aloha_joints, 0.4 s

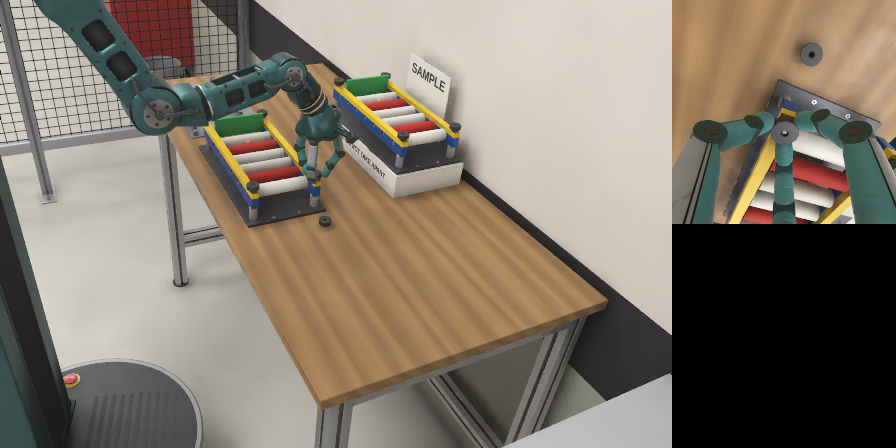R joints -20 21 82 -7 -63 -169, 540 155 89, 0 0 -100, -99 -17 0, 25, tips 0 -20 153, 18 11 153, -18 10 153. Torso joints 773. Base. Camera 346 -976 756, 18 80 -57, 98 -17 7
[-0.351, 0.358, 1.436, -0.130, -1.107, -2.943, 0.17, 0.000, -0.020, 0.153, 0.018, 0.011, 0.153, -0.018, 0.010, 0.153, 0.773, 0.000, 0.000, 0.000]

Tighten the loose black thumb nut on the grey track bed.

[-0.393, 0.376, 1.406, -0.333, -1.161, -2.621, 0.05, 0.000, 0.000, 0.142, -0.007, -0.004, 0.137, 0.005, -0.003, 0.138, 0.773, 0.000, 0.000, 0.000]
